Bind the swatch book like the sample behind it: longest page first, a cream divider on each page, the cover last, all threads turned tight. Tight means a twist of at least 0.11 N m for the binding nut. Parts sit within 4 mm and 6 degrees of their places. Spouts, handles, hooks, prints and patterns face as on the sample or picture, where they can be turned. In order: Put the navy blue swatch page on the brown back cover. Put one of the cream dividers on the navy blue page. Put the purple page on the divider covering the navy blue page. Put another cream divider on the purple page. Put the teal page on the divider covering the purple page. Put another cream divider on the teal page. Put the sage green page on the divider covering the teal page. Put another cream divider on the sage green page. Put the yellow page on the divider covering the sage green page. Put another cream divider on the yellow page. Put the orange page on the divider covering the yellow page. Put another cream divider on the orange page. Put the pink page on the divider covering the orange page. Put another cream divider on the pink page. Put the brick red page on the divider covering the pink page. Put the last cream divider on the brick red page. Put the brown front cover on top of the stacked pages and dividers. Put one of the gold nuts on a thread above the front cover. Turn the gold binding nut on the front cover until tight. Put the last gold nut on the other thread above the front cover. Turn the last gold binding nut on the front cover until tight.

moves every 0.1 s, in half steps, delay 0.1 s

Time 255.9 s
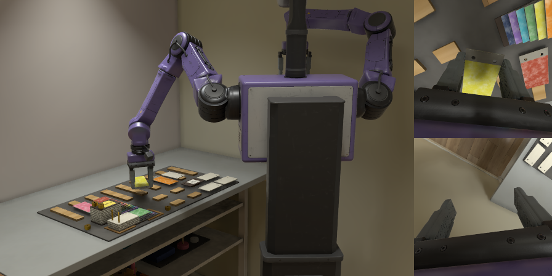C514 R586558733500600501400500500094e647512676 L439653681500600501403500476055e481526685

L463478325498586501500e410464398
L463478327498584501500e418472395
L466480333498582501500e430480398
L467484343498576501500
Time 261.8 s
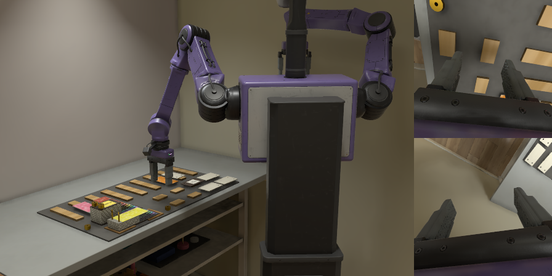C514 R586558733500600501400500500094e647512676 L460652694500600499422500562064e491520684

L643528608e629536535
L651528601
L655528595e614536513
L653526587e588530505
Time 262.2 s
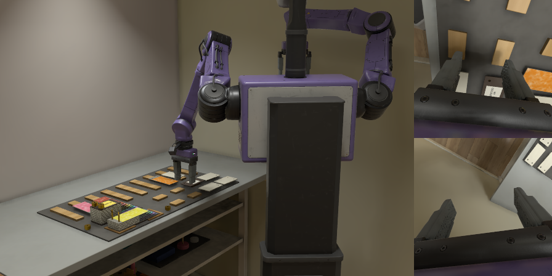C514 R586558733500600501400500500094e647512676 L482657711499600500422500562064e510526690

L636524573e561524502
L614520559e538520502
L579516541e521514503
L550510527e510510502
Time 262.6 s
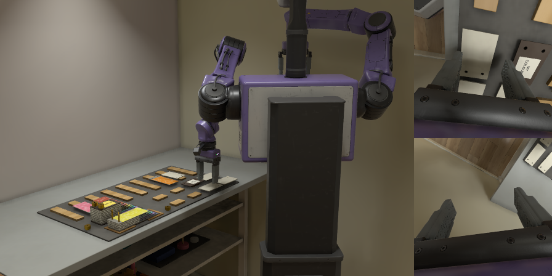C514 R586558733500600501400500500094e647512676 L502661722499600500422500562064e523530691

Le501504502
hold
hold
L500500500
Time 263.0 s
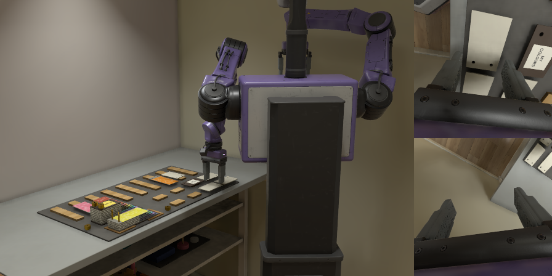C514 R586558733500600501400500500094e647512676 L507662724500600500422500562064e524532691

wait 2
L500506500
L498514501
L498522501e484516512
L498528501e478518515
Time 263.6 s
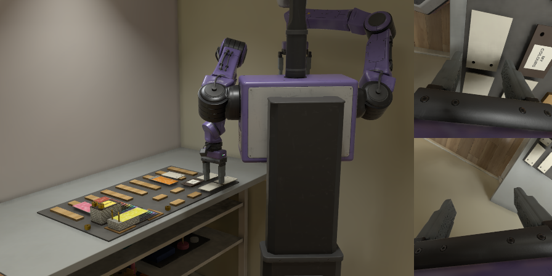C514 R586558733500600501400500500094e647512676 L507662724500600500422500562064e524532691

L500524500
L500518500
hold
hold
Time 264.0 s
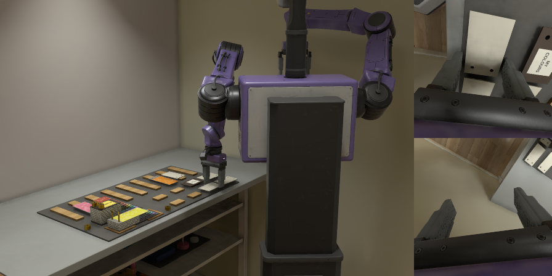C514 R586558733500600501400500500094e647512676 L507666724500600500422500562064e521535693

hold
L500500500500500500484
hold
hold
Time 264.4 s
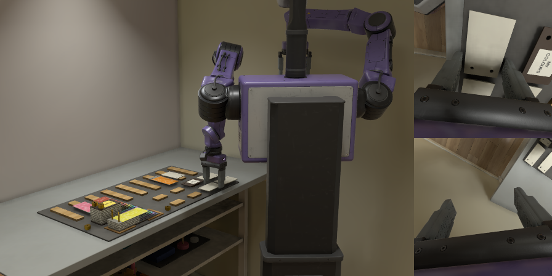C514 R586558733500600501400500500094e647512676 L507667725500600500422500562055e521535694

hold
L500500500500500500492
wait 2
L500490500
L499478498500498500500
L494462496500494500500
L484452490500488500500
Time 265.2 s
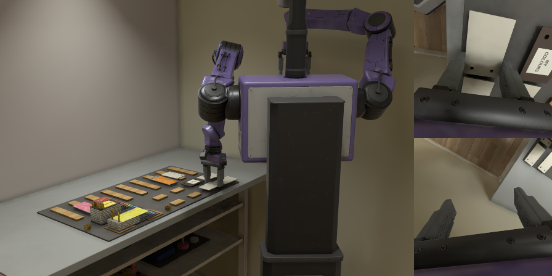C514 R586558733500600501400500500094e647512676 L507665725500600500422500562055e521534693

L462456480500474500500
L439466469500456500500
L413478455500436500500
L390484443500420500500
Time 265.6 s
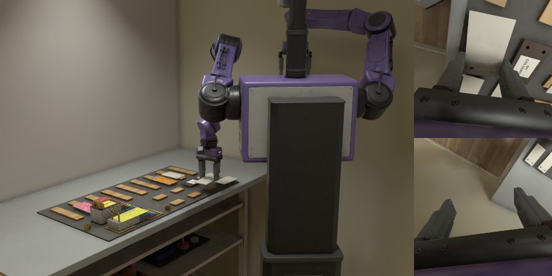C514 R587558733500600501400500500094e647512676 L501658721500600500413500549055e519528690

L376486432500408500500e429480494
L370486426498400501500e426482493
L372484421498398501500e426484488
L377484416498396501500e423486487
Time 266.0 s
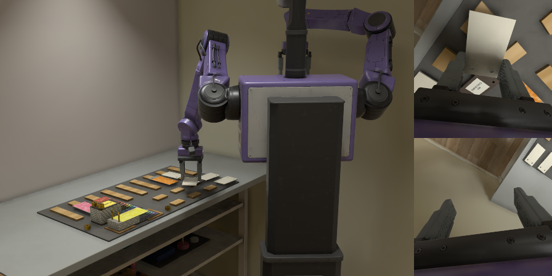C514 R586558733500600501400500500094e647512676 L484656713500600501400500509055e508524689

L381486410500398500500e424486483
L386486408500398500500
L392486401500398500500
L399486397498396501500
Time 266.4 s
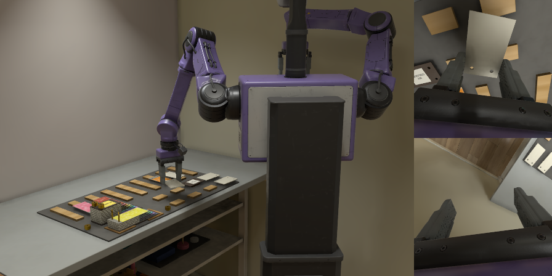C514 R586558733500600501400500500094e647512676 L465654700500600500411500455055e496522687

L407486391498396501500
L413486384498398501500
L419486379500398500500e438494467
L426484375500398500500e440496466
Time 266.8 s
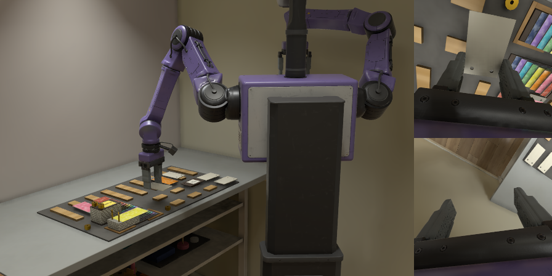C514 R586558733500600501400500500094e647512676 L448652681500600500454500411055e484520682

L432486368498398501500e442500465
L437484366498398501500e440500462
L444486361498396501500e439504460
L449486358498398501500e439508460
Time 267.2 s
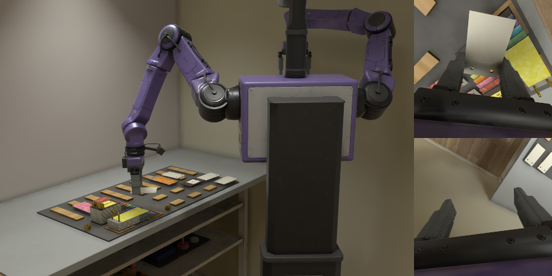C514 R586558733500600501400500500094e647512676 L437649661500600500508500400055e475520676

L455488357498400501500e439512460
L460490362498406501500e441516459
L466496379500418500500e445520464
L474502402500434500500
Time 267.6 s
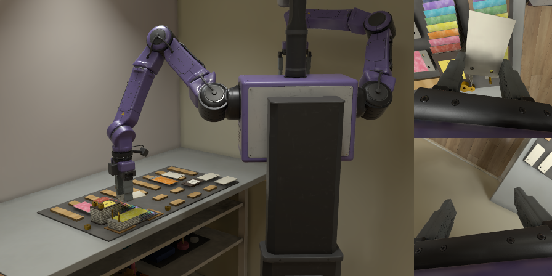C514 R586558733500600501400500500094e647512676 L430647639500600500558500419055e465521670

L481508432498454501500
L489514459498472501500
L495518480
L498520492
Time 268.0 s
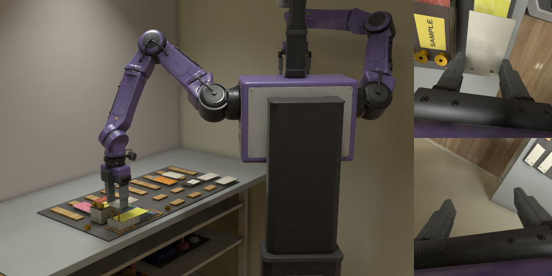C514 R586558733500600501400500500094e647512676 L427648629500600500576500435055e458525665

L499518498
hold
L500508500
hold
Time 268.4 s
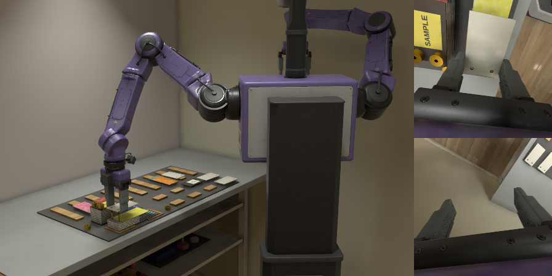C514 R586558733500600501400500500094e647512676 L427651628500600500578500437055e456526664

hold
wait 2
L500502500
L500504500
L500508500
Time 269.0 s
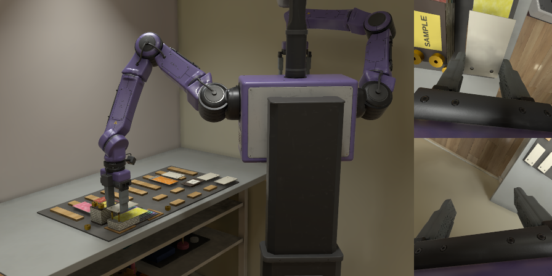C514 R586558733500600501400500500094e647512676 L427652628500600500578500437055e455527664

L500510500
L500512500
L500512500
L500512500
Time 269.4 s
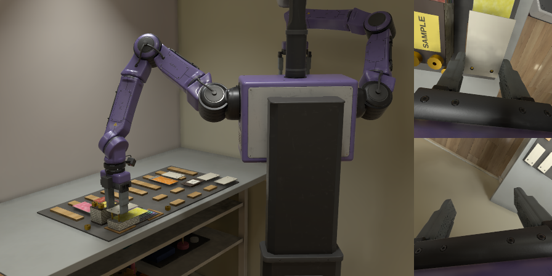C514 R586558733500600501400500500094e647512676 L427654628500600500578500437055e455527663

L502512499
L502514499
L500514500
L500500500
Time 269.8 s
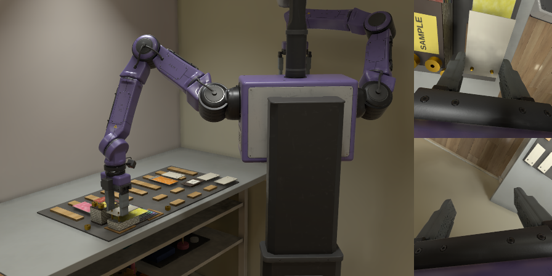C514 R586558733500600501400500500094e647512676 L427655628500600500578500437055e453528662

hold
hold
hold
hold
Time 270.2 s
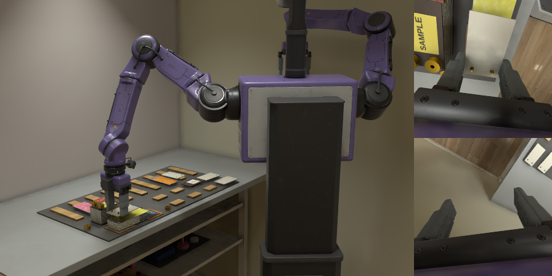C514 R586558733500600501400500500094e647512676 L427655628500600500578500437055e453528662

hold
hold
L500504500
L500508500
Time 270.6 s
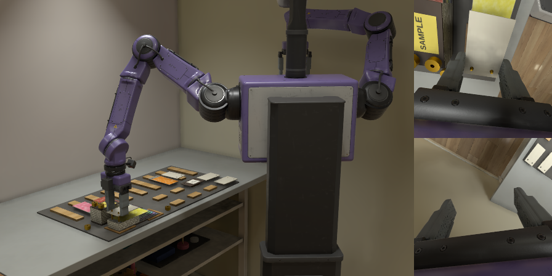C514 R586558733500600501400500500094e647512676 L427655628500600500578500437055e453528662

L500512500
L502514499
L502514499
L502514499
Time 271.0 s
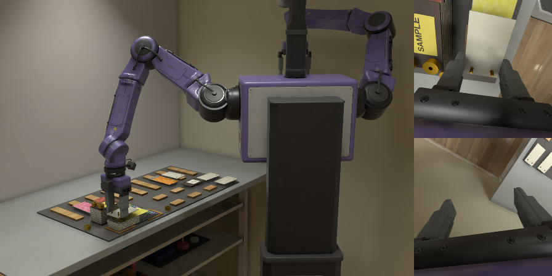C514 R586558733500600501400500500094e647512676 L427657628500600500578500437055e452529662

L500514500
L500514500
L500514500
L500512500500498500510
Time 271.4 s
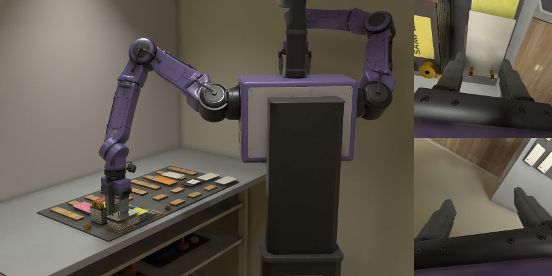C514 R586558733500600501400500500094e647512676 L427659628500600500578500437055e451530661

L500510500500498500509
hold
L500502500
hold
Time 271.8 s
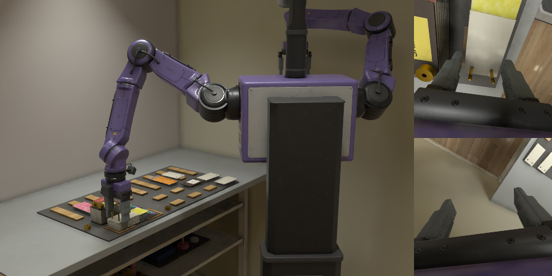C514 R586558733500600501400500500094e647512676 L427661628500600500578500438064e450531660

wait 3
L500488500
L500474500
L500450500
L504432503500502500500
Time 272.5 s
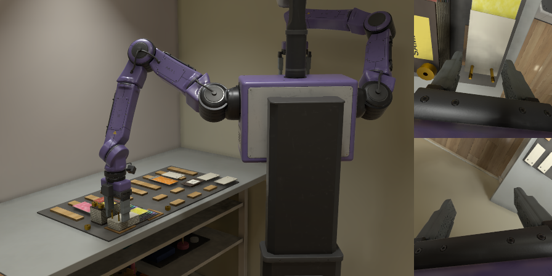C514 R586558733500600501400500500094e647512676 L427659628500600500578500438064e451531660

L505430515500506500500
L507440534500514500500
L512462567500526500500e557472542
L515480599500538500500e560480549
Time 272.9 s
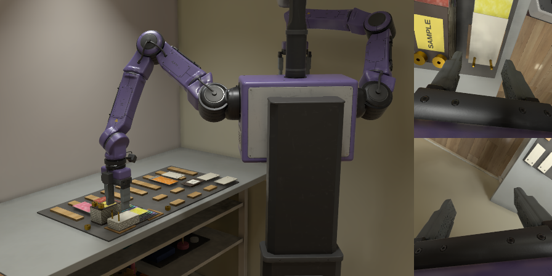C514 R586558733500600501400500500094e647512676 L427649629500600500577500436064e458524664

L520494632500550500500e568486556
L525500656500558500500e574492560
L530504672500564500500e581500564
L530506678502568499500e581508564
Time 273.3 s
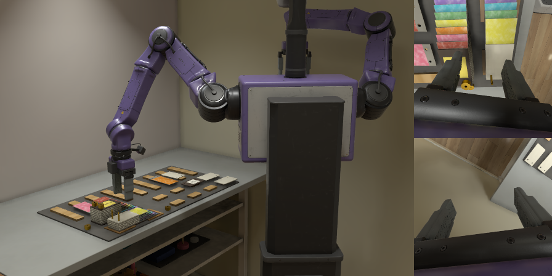C514 R586558733500600501400500500094e647512676 L429647644500600500563500422064e468521673

L531512680502568499500
L531520680502568499500
L531526680500568500500
L531528680500568500500e557548555
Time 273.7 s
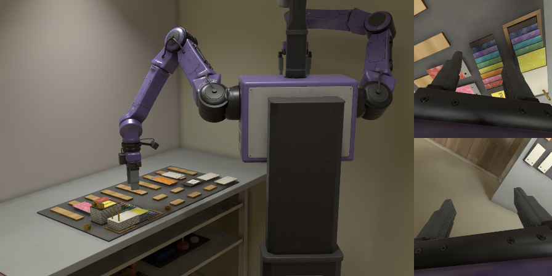C514 R586558733500600501400500500094e647512676 L434648675500600500527500404064e481524683

L531530680500568500500e553556552
L531530680502568499500e547562549
L531530680502568499500
L531530680502568499500
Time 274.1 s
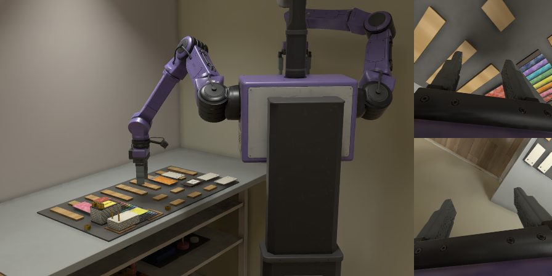C514 R586558733500600501400500500094e647512676 L439653703500600499490499400064e489532691

L529530676502566499500
L527530671502564499500
L524528650502556499500e503586525
L519524626502548499500
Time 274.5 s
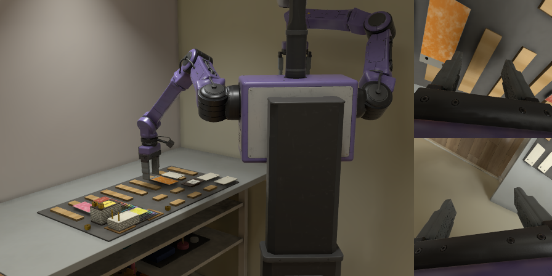C514 R586558733500600501400500500094e647512676 L444658730500600499456500410064e493544697

L513518589503534501500
L507512557503522501500
L502506528
hold
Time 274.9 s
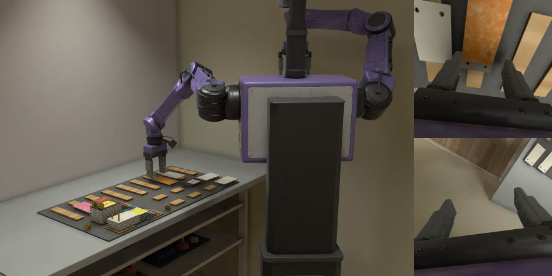C514 R586558733500600501400500500094e647512676 L447661747500600500437500422064e493555700

L499500503500502500500
hold
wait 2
L500506500
L500514500
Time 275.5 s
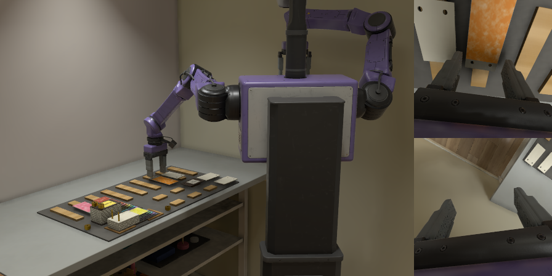C514 R586558733500600501400500500094e647512676 L447662749500600500435500424064e492556700

L500524500
L498528501
L498524501
L500518500
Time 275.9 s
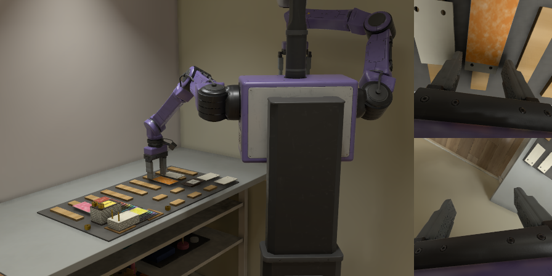C514 R586558733500600501400500500094e647512676 L447665749500600500435500424064e492558700

hold
hold
hold
L500500500500500500484
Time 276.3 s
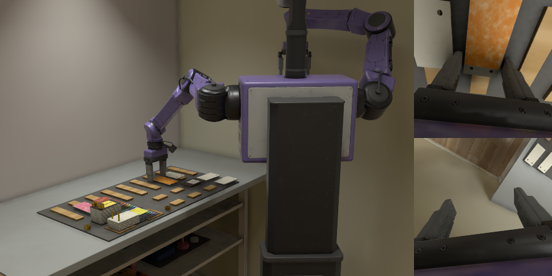C514 R586558733500600501400500500094e647512676 L447667749500600500435500424064e491560700

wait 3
L500500500500500500492
hold
hold
L500490500
L499478498
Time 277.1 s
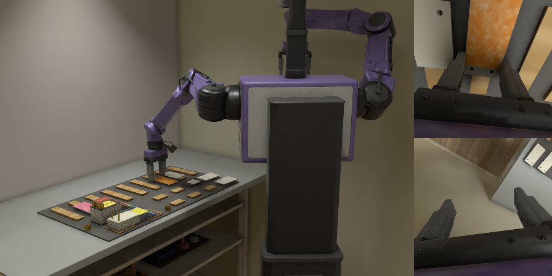C514 R586558733500600501400500500094e647512676 L447667749500600500435500424055e491560700

L498462492500498500500
L497452479500492500500
L493454452500482500500
L489464425500472500500
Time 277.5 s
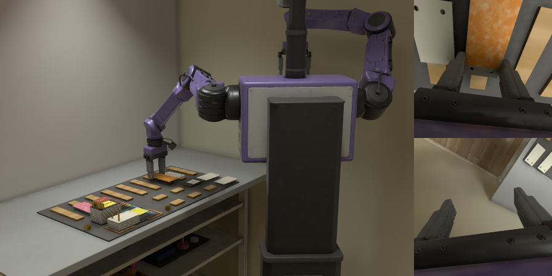C514 R586558733500600501400500500094e647512676 L446663748500600500436500423055e492556700

L484474390500460500500e511430486
L478478364500448500500
L475480342498440501500
L474480331498436501500
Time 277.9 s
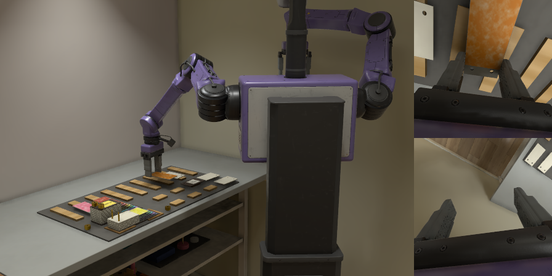C514 R586558733500600501400500500094e647512676 L445658737500600501448501414055e493545698

L474482327497436499500e472434464
L473482325499436498500e463440462
L473482325499434498500
L474482327499434498500
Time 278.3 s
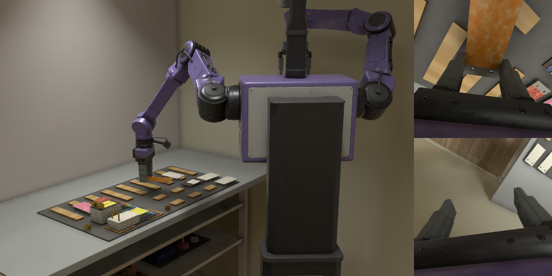C514 R586558733500600501400500500094e647512676 L440654708500600501484500401055e489533692

L474482327498434501500
L474482327498434501500e439462445
L474482327498436501500e437468441
L474482327497436499500e434476440
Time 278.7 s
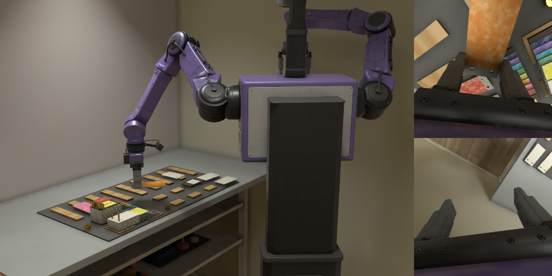C514 R586558733500600501400500500094e647512676 L435652681500600501520501402055e480525684

L474482327499436498500e434482438
L475482328499436498500e434490438
L476486335500438500500e435498442
L479490346498442501500
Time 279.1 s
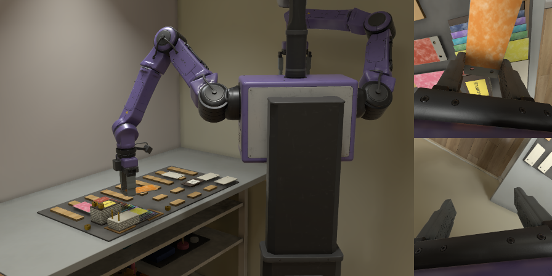C514 R586558733500600501400500500094e647512676 L431649654500600501552500415055e469522674

L482498372498452501500
L486506400498462501500
L490516436498476501500
L494522463498486501500
